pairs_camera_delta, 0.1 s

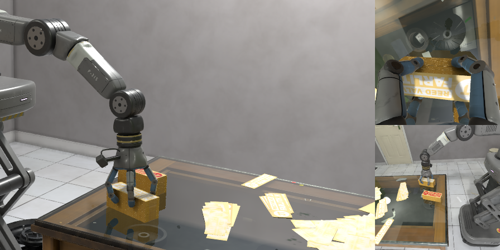R -132 174 1431, 3 99 15, -4 -15 99, 62, tips 0 -38 123, 38 0 123, 0 37 123, -37 0 123. Camera 554, 6 -97 -24

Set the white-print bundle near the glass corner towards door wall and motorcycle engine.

position x=+0 y=+1 z=+1 rotation rx=+0.0 ry=+0.0 rz=+0.1 grip=+6 thumb thumb_x=+0 thumb_y=-4 thumb_z=+0 index index_x=+4 index_y=+0 index_z=+0 middle middle_x=+0 middle_y=+4 middle_z=+0 ring ring_x=-4 ring_y=+0 ring_z=+0
